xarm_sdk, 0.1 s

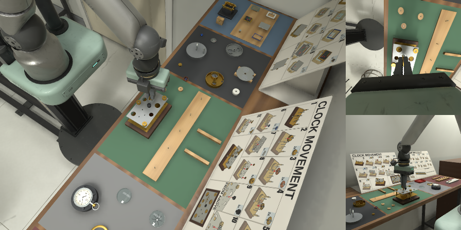R 430 71 948, 0 0 -100, 97 23 0, 3. Base. Camera 693 -234 1586, -23 39 -89, 85 53 1
arm.set_servo_cartesian([430.3, 70.9, 947.9, 179.8, 0.1, 103.3])
arm.set_gripper_position(23)
base.move(0.0, 0.0, 0.0)

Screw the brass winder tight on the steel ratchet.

arm.set_servo_cartesian([430.4, 71.2, 947.9, 179.4, -0.2, 75.0])
arm.set_gripper_position(49)
base.move(0.1, 0.0, 0.0)
